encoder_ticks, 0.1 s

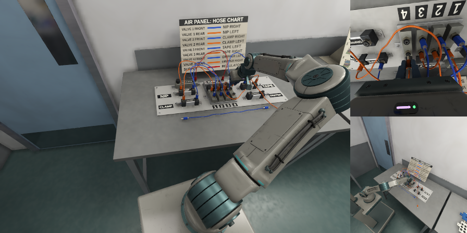R joints 76 54 57 86 -47 39 -2, 587 -407 93, 45 -8 -89, 16 99 -1, 13. Torso joints 500. Base. Camera -3 127 657, 61 -19 -77, -30 -96 0
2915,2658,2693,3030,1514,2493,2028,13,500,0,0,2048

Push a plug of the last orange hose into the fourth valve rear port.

2912,2664,2681,3037,1507,2477,2032,0,500,0,0,2048
